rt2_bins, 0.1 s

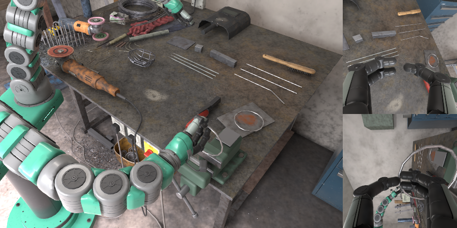R 887 -78 1168, 44 90 -2, 1 -3 -100, 0, tips 0 -9 129, 12 8 131, -12 7 131. L 726 515 1152, 62 19 -76, 59 -75 29, 13, tips 0 16 129, 12 -14 131, -12 -15 131. Camera 917 -601 1716, -17 69 -70, 97 24 0

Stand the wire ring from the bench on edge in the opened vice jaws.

0 128 128 128 128 128 127 255 128 128 128 128 128 128 128 128 128 128 128 128 128 128 128 228 128 128 128 128 128 128 128 128 128
